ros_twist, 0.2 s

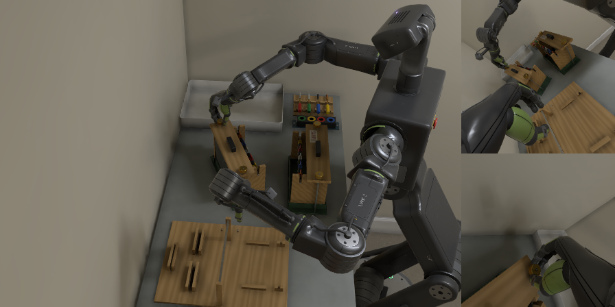R 589 -6 173, 0 0 -100, 91 -42 0, 16, tips 14 31 124, 24 61 125, 6 62 124, -10 40 60, -21 39 55. L 340 408 244, 0 1 -100, -20 98 1, 31, tips 15 -24 124, 23 -70 125, 6 -69 125, -10 -40 66, -21 -39 59. Base. Camera -61 1376 1390, 30 -68 -67, -92 -40 -1

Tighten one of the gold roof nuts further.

right_twist: {linear: {x: -0.002, y: -0.002, z: 0.003}, angular: {x: -0.01, y: 0.01, z: -0.24}}
right_gripper: {position: 0.001}
right_thumb: {thumb_x: -0.003, thumb_y: -0.038, thumb_z: 0.026}
right_index: {index_x: 0.006, index_y: 0.022, index_z: 0.010}
right_middle: {middle_x: -0.001, middle_y: 0.021, middle_z: 0.011}
right_ring: {ring_x: 0.000, ring_y: 0.005, ring_z: -0.005}
right_little: {little_x: -0.003, little_y: 0.000, little_z: -0.007}
left_twist: {linear: {x: -0.001, y: -0.002, z: 0.001}, angular: {x: 0.00, y: 0.00, z: 0.00}}
left_gripper: {position: 0.031}
left_thumb: {thumb_x: 0.000, thumb_y: 0.000, thumb_z: 0.000}
left_index: {index_x: 0.000, index_y: 0.000, index_z: 0.000}
left_middle: {middle_x: 0.000, middle_y: 0.000, middle_z: 0.000}
left_ring: {ring_x: 0.000, ring_y: 0.000, ring_z: 0.000}
left_little: {little_x: 0.000, little_y: 0.000, little_z: 0.000}
cmd_vel: {linear: {x: 0.000, y: 0.000}, angular: {z: 0.00}}
